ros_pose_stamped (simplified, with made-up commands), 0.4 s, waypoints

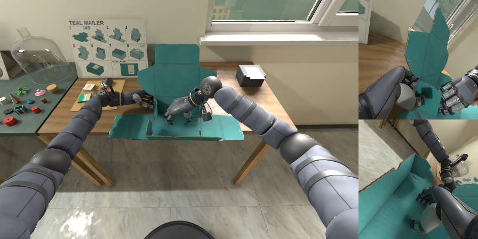R 554 1 798, 15 1 -99, 1 100 1, 48, tips 15 16 124, 21 79 125, 4 79 125, -13 80 122, -27 82 109. L 636 112 830, -37 -87 -32, -92 39 0, 29, tips 15 -25 124, 21 -70 126, 4 -70 125, -13 -66 122, -28 -68 110. Base. Head 0 49. Camera 127 1 1300, 66 0 -75, 0 -100 0
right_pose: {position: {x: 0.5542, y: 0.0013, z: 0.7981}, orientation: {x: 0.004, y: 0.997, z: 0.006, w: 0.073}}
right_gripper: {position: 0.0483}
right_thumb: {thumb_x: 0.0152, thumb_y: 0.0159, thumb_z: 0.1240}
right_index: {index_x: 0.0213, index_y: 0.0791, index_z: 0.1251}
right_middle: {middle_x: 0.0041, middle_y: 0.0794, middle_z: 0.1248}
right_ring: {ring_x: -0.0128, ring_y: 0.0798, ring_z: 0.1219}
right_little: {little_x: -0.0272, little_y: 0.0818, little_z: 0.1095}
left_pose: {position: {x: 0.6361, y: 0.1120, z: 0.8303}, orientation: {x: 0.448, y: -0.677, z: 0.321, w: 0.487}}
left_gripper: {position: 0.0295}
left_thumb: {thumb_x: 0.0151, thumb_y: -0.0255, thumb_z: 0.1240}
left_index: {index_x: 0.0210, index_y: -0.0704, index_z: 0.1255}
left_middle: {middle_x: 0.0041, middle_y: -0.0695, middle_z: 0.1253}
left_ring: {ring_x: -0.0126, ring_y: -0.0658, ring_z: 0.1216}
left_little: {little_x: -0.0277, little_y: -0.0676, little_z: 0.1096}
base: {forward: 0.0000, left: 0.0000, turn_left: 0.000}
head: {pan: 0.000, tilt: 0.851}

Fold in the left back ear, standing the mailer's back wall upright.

right_pose: {position: {x: 0.5541, y: -0.0018, z: 0.7899}, orientation: {x: 0.004, y: 0.998, z: 0.000, w: 0.070}}
right_gripper: {position: 0.0441}
right_thumb: {thumb_x: 0.0158, thumb_y: 0.0179, thumb_z: 0.1238}
right_index: {index_x: 0.0222, index_y: 0.0743, index_z: 0.1249}
right_middle: {middle_x: 0.0040, middle_y: 0.0795, middle_z: 0.1248}
right_ring: {ring_x: -0.0128, ring_y: 0.0800, ring_z: 0.1219}
right_little: {little_x: -0.0271, little_y: 0.0820, little_z: 0.1095}
left_pose: {position: {x: 0.6271, y: 0.1050, z: 0.8326}, orientation: {x: 0.477, y: -0.670, z: 0.327, w: 0.466}}
left_gripper: {position: 0.0275}
left_thumb: {thumb_x: 0.0152, thumb_y: -0.0272, thumb_z: 0.1239}
left_index: {index_x: 0.0208, index_y: -0.0683, index_z: 0.1251}
left_middle: {middle_x: 0.0041, middle_y: -0.0669, middle_z: 0.1248}
left_ring: {ring_x: -0.0127, ring_y: -0.0648, ring_z: 0.1216}
left_little: {little_x: -0.0277, little_y: -0.0668, little_z: 0.1093}
base: {forward: 0.0000, left: 0.0000, turn_left: 0.001}
